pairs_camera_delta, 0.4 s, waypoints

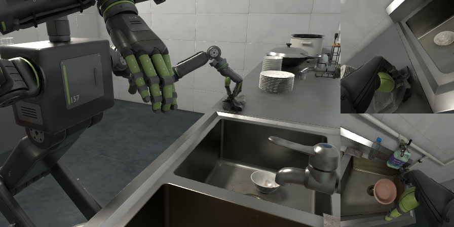R -36 -32 479, 1 93 36, 61 27 -74, 96, tips 15 -12 123, 21 106 124, 4 106 125, -13 107 122, -28 104 102. L 296 -84 1299, 0 93 36, -94 -12 31, 0, tips 17 -38 125, 22 -53 126, 2 -47 124, -13 -47 122, -28 -49 110. Camera 1248, -1 -93 -35

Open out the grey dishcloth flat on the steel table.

R: position x=+0 y=+0 z=+0 | L: position x=+0 y=+2 z=+0 rotation rx=-0.1 ry=+0.0 rz=+0.0 thumb thumb_x=+5 thumb_y=-45 thumb_z=-27 index index_x=-4 index_y=+28 index_z=-14 middle middle_x=+3 middle_y=+9 middle_z=-4 ring ring_x=+0 ring_y=-1 ring_z=+0 little little_x=+0 little_y=+0 little_z=+0
